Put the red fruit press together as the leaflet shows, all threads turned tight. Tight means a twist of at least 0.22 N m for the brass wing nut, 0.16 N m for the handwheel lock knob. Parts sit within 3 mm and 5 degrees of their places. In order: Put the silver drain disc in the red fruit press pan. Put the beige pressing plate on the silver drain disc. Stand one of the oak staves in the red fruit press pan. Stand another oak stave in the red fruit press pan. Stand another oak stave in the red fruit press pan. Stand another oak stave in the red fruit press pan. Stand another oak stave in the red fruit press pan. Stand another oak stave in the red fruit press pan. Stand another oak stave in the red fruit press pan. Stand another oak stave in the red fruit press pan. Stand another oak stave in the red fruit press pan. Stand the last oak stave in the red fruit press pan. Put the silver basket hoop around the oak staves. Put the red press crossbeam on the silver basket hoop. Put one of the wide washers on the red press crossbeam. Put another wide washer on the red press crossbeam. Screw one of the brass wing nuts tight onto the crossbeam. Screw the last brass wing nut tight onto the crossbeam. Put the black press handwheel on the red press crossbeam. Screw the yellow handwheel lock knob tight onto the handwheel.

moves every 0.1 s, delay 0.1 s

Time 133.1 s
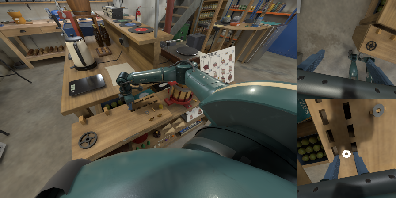C546 R468629357499600500548500412036e540556344 L367540275501600500581499558110e382503204 E465546

R500511500
R500504500500500500464
hold
hold
R500501500
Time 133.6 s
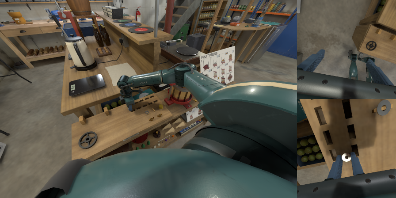C546 R468630353499600500548500412023e540556339 L367538271501600500581499558110e381501200 E465546

hold
hold
R505489503
R511477507
R521470514
R531471519
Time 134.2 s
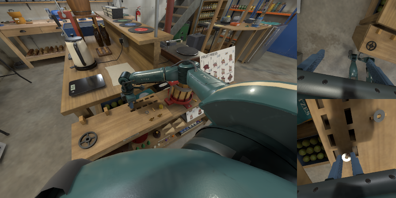C546 R471626359499600500548501412022e543556344 L367540275501600500581499558110e382503204 E465546

R540472525
R546473528
R550473529
R551474529
R551475529
